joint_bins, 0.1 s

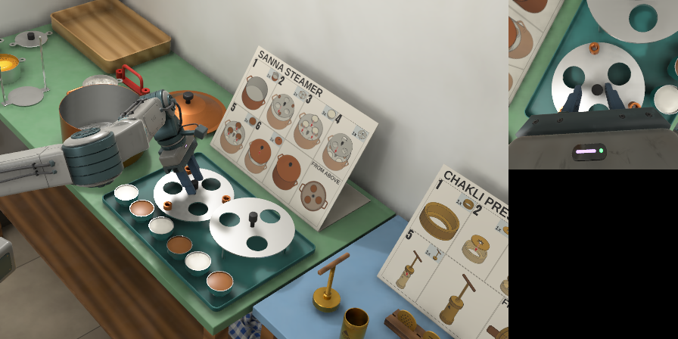R joints -111 -69 -109 96 -97 75 -75, 572 -332 55, 11 -42 -90, -97 -24 -1, 44. Torso joints 469. Camera -628 -1066 1271, 70 33 -64, 49 -87 8

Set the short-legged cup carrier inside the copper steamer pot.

128 128 128 127 128 128 128 9 128
